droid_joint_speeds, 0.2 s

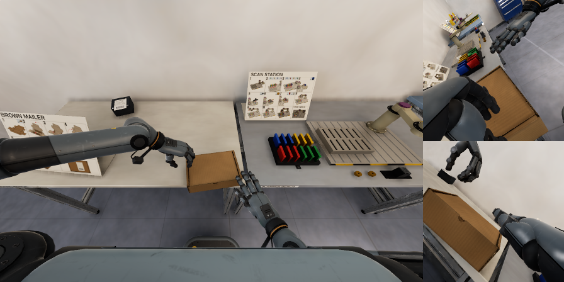R joints 4 81 -86 134 -72 -57 119, 293 -140 91, 45 15 -88, 84 28 47, 28, tips 58 103 74, 33 143 97, 6 153 102, -22 144 97. L joints 50 82 -67 133 98 -41 -29, 415 121 160, -7 -4 -100, -15 99 -3, 36, tips 16 -20 124, 26 -73 125, 6 -73 124, -15 -73 121. Torso joints 723. Base. Head 0 51. Camera 126 0 671, 63 0 -78, 0 -100 0

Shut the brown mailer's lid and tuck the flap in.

[-0.14, -0.88, -0.32, -0.38, 0.04, -0.50, -0.45, 0.71, 0.000, 0.000, 0.000, 0.000, 0.000, 0.000, 0.000, 0.000, 0.000, 0.000, 0.000, 0.000, 0.00, -0.02, -0.01, -0.02, -0.01, 0.00, 0.00, 0.62, 0.000, 0.000, 0.000, 0.000, 0.000, 0.000, 0.000, 0.000, 0.000, 0.000, 0.000, 0.000, 0.004, 0.000, 0.000, 0.00, 0.00, 0.00]
